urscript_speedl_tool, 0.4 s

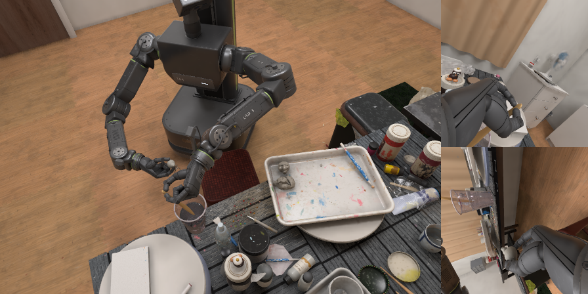R -248 841 608, 88 -47 10, 43 69 -58, 11, tips 12 27 104, 12 63 105, 5 37 53, -9 36 47, -19 35 43. L -192 640 366, -92 26 -30, -31 0 95, 0, tips 15 -30 90, 16 -48 91, 5 -38 54, -8 -35 48, -18 -34 44. Camera 859, -6 78 62, 100 8 0

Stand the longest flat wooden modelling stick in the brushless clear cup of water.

speedl(in_tool([0.000, 0.000, 0.000, 0.00, 0.00, 0.00]), a=5) # right
rq_move(255) # right
set_thumb([0.000, 0.000, 0.000]) # right
set_index([0.000, 0.000, 0.000]) # right
set_middle([0.000, 0.000, 0.000]) # right
set_ring([0.000, 0.000, 0.000]) # right
set_little([0.000, 0.000, 0.000]) # right
speedl(in_tool([-0.099, 0.000, 0.019, 0.00, 0.00, 0.00]), a=5) # left
rq_move(253) # left
set_thumb([0.000, 0.000, 0.000]) # left
set_index([0.000, 0.000, 0.000]) # left
set_middle([0.000, 0.000, 0.000]) # left
set_ring([0.000, 0.000, 0.000]) # left
set_little([0.000, 0.000, 0.000]) # left
